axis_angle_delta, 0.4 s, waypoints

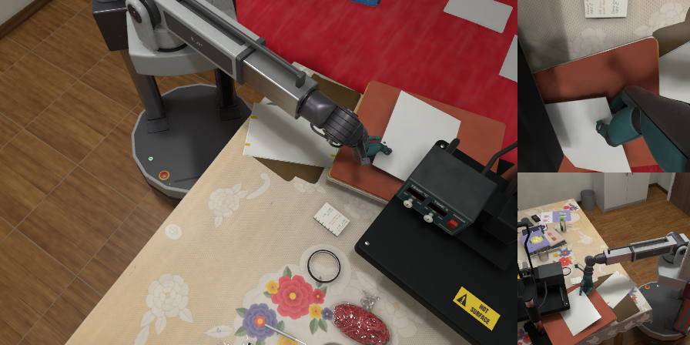R 574 537 117, 3 96 -27, -13 -27 -95, 0, tips 16 45 121, 22 54 121, 8 55 123, -13 56 119, -28 53 107. Camera 1015 82 1014, -44 10 -89, 20 98 0

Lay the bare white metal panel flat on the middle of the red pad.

position: -0.1 0.1 0.0; rotation: -0.60 0.66 0.45 0.6; gripper: 0.0; thumb: 0.3 3.6 -2.6; index: -0.2 -2.4 -1.2; middle: -0.3 -1.6 -0.9; ring: 0.2 -0.9 -0.4; little: 0.0 0.0 0.0
